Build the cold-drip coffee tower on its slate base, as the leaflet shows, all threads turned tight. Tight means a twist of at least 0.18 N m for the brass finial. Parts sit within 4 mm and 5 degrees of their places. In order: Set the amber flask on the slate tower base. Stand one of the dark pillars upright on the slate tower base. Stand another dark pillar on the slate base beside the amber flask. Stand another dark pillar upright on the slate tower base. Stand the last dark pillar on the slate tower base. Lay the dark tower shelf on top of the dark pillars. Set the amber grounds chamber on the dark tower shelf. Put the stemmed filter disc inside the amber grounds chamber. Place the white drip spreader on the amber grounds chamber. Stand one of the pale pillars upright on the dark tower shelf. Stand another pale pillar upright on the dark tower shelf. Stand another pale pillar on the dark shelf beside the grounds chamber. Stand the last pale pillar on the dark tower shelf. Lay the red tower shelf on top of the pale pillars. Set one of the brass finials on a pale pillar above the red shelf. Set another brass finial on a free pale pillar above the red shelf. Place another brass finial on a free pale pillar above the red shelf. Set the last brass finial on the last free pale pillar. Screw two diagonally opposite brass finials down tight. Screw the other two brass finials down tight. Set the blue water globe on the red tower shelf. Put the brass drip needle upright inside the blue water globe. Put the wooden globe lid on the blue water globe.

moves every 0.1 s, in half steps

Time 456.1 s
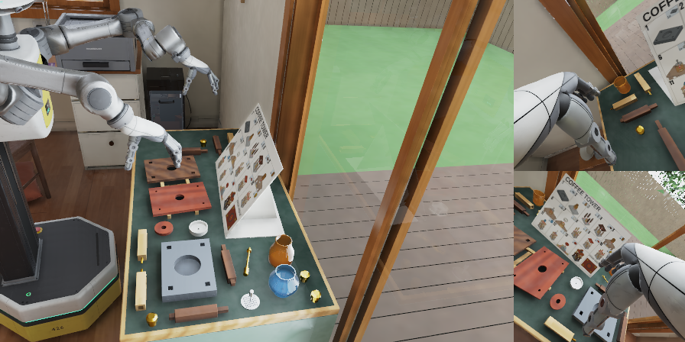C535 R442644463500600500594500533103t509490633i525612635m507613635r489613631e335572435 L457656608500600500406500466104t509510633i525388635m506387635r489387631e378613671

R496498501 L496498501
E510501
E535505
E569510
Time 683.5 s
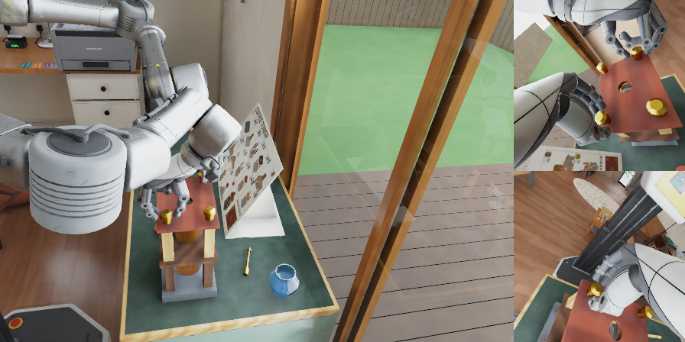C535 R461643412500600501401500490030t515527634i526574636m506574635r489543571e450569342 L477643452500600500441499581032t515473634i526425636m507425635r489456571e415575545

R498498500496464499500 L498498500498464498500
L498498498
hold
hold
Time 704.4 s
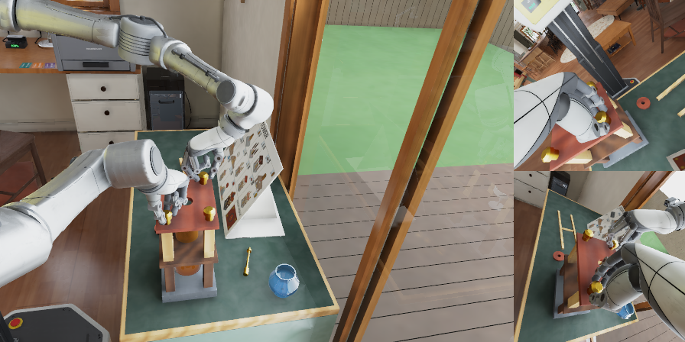C535 R461643411500600500534500594019t516533634i526569636m507568635r489547560e425573306 L477643452500600500599500517019t516468634i526433635m507432636r489453560e431575496

Rt502526491 Lt502474491
Rt502526490 Lt502474491
Rt502526490 Lt502474491
Rt501515496i499492498m500494498 Lt501485496i499507498m499507497
Rt500501500i500499500m500499500 L496500501t500499500i500501500m500501500
R497500503500498500500t500499500i500501500m500501500 L496500501500498500500t500501500i500499500m500499500
R495498503 L496500501500496500500
R498498502500490500500t500500499i500501500m500501500 L496498501500488498500t500500499i500499500m500499500
R498496502500474500500i500501500m500501500 L496498501500474498500i500499500m500499500
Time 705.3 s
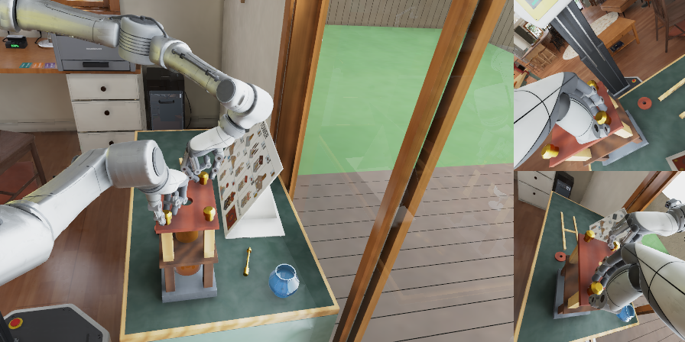C535 R461643411500600500529500596023t515531634i526570636m507569635r489547560e426573307 L477643451500600501597500523023t515470634i526431635m507430636r489453560e431575497

R498498502498452500500t499497500i500504500m500505500 L495496503498454500500t499504500i500495500m500495500
R498498502498432500500t499495500i499505500m500507500r500498505 L495496503498432500500i499494500r500502505
R499498504498418500500t499496500m500505500r500497507 L497498505498416500500r500503507e484508586
R497496503500404500500t500498500i500501500m500501500r500497507 L497498505498402500500t500501500i500498500r500503507
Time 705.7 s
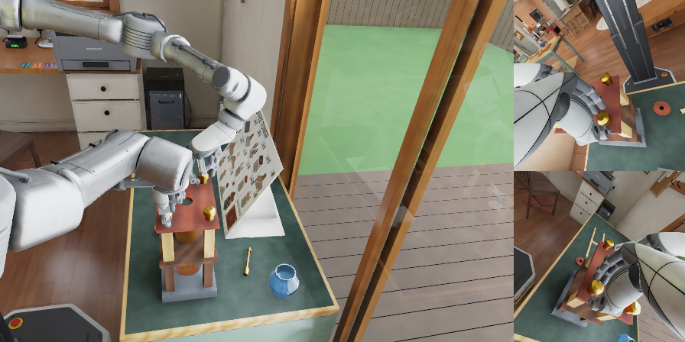C535 R461644411501600499479501598032t515526634i525575636m507575635r489544566e433563312 L477644451500600501574499567032t515474634i525426635m507426636r489456566e429577511

R495494503500392502500r500499506 L497498503498392500500t500499500r500501505
R493494505500386502500t500501500i500499500 L496496501498386500500r500500504e460500612
R495496505500386502500 L496496501498386500500
R496498501498392502500r500500501 L495498503498392498500
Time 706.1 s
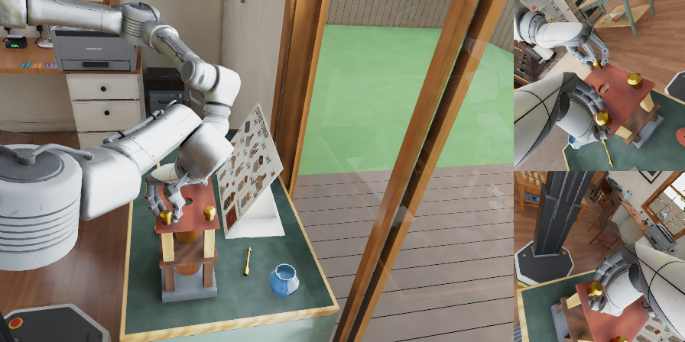C535 R461643412501600501415500553031t515527634i526574636m507575635r489544570e443566326 L477643452499600502503498600031t515473634i526425635m507425636r489456571e421576534

R496498501498400502500 L495498503498400498500
R496498501496406499500e539508584 L494498499497408497500e464538543
R498498500496418499500 L493498496497420497500e462588525
R498498500496432499500 L494500499497432497500e467590509
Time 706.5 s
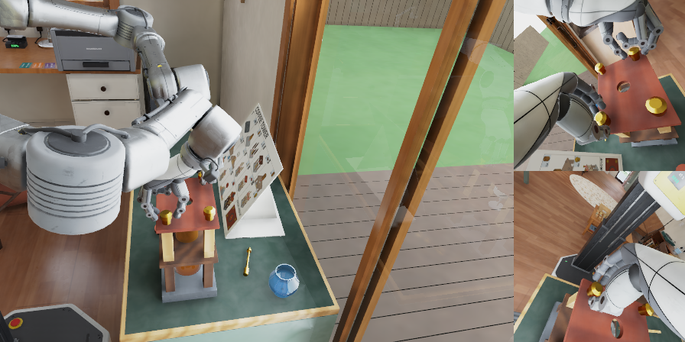C535 R461643412500600501400500493031t515527634i526574636m507575635r489544571e450568341 L477643452499600501444499583031t515473634i526425635m507425636r489456571e413581544

R498498502498456500500 L498498500498456498500
R498500500
R498500498498496500500 L498498498500496498500
hold
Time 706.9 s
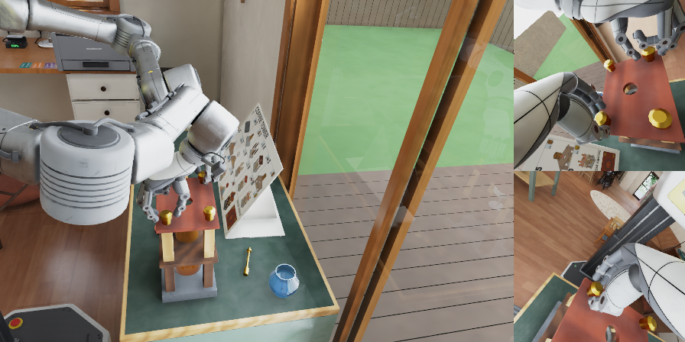C535 R461643412500600500402500479031t515527634i526574636m507575635r489544571e451569345 L477643452500600500433500574031t515473634i526425635m507425636r489456571e411588544

hold
Ri500498500 L497498503t500499500i500501500m500502499
R496498499t501504500i500495500m500496500 Lt501496500i500504500m500505499
Rt501505500i500494500 Lt501495500i500505500m500506500
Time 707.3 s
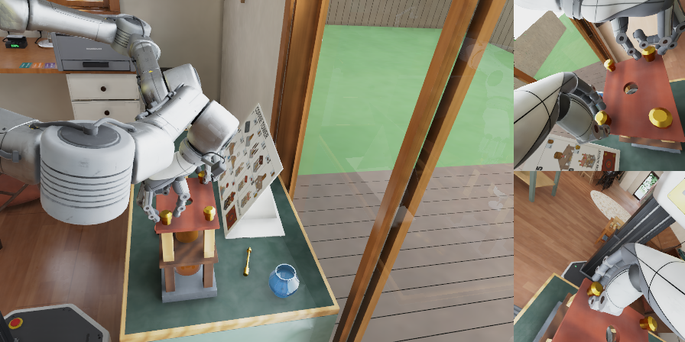C535 R461643412500600500402500479026t515529634i526571636m507572635r489544571e452569345 L477643452500600500433500574026t515471634i526428635m507429635r489456571e411588544

Ri500494500m500495500 Lt501495500i500505500
R498498500500502502500t500499500i500494500m500495500 Lt500501500i500505500m500505500
Ri500499499m500495500 Li500505500m500500499
R498500500500502500500m500495500 L498500500500502500500i500506500
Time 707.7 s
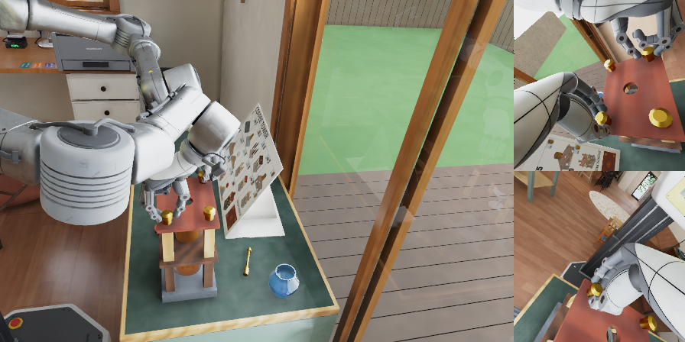C535 R461643412499600500402499480022t515528634i526567636m507567635r489544571e452569345 L477643452500600500433500574023t515472634i526433636m507432635r489456571e411588544

R496500499500506498500t500502500i500498500m501500500 L498500502500508500500t500497500i500501500m500501500
R496502499500524498500t501511498i499493499m500497499r500500499 L498502502500524500500t501487497i499504498m499507498r500500499
R498504500500546500500t502520495i498489498m500493497r500500497 L498504502500544500500t502478493i498508496m499511496r500500497
R498504500500568500500t503525492i498487496m499489495 L498504502502568500500t503473491i497513495m499513495
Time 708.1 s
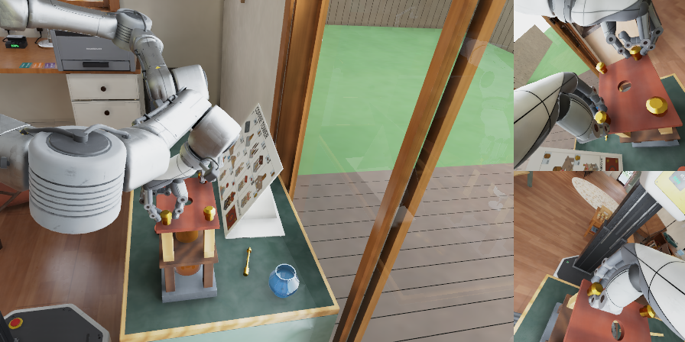C535 R460644412500600500400500503019t515530634i526566636m507566635r489544569e450569342 L477644452500600500452500588019t516468634i526434635m506433635r489456569e412584544

R500502500500586500500t503526491i498486495m499488494r500500497e474498439 L500502502502586500500t502475491r500500497
R500502498500598500500t503527491i497485495m499487495r500500497 L500502500500598500500t502476492i498513496r500500497
R500502498502606500500t503526491m499488495r500500497 L498502498500606502500t502476492r500500497
R498502498502610498500t502526491r500501497e450482416 L497500497500610502500t502476492r500499497
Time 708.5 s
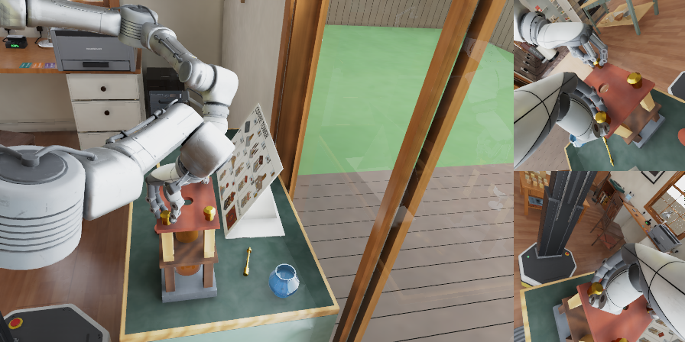C535 R461644412500600499426501567018t515531634i526565636m506566635r489544565e443568328 L477644452501600500521499598018t516468634i526434635m506433635r489456565e420578535

R498502498502614498500t502526491r500501497 L497500497500614502500t502476492r500499497
R498502498502610498500t502526491r500501497 L496500499500610502500t502476492r500499497
R498502498502600498500t502526491r500501497 L496500499502600502500t501476492r500499497
R496502499502590498500t502526491e459514454 L496500499502592500500t501476492
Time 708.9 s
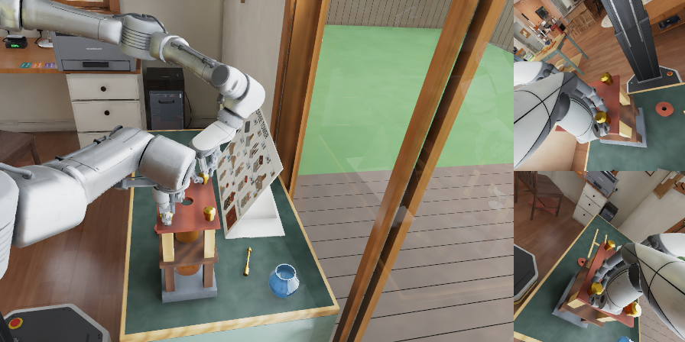C535 R461644411500600498492501600018t515531634i526565636m506565635r489545561e433563313 L477644452500600499582500558018t516468634i526434635m506433635r489454561e428578513

R493502503502576498500t502526491r500501498e461550463 L496500501502578500500t501476492r500499498e520488398
R493502503502560498500t502526491r500501499 L496500501504562501500t501476492r500499499
R496502501502542498500t502526491i498485494 L498500502504542499500t501476492
R497500503500526498500t502526491 L495500503502526498500t501476492
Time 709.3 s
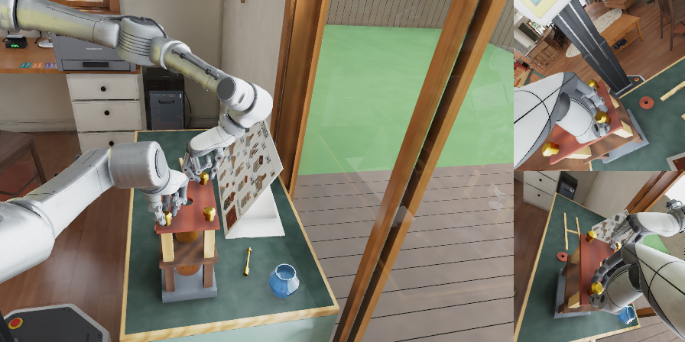C535 R461644411499600500530500595018t515531634i526565636m506565635r489546560e426571307 L477644452500600500598500522018t516468634i526434635m506433635r489453560e431576498

R497500503t502526491 Lt501476492
Rt502526491 Lt501476492
Rt501524492i496487495m500491496 Lt501476492
Rt502526491i496485495m500490496 Lt501476492
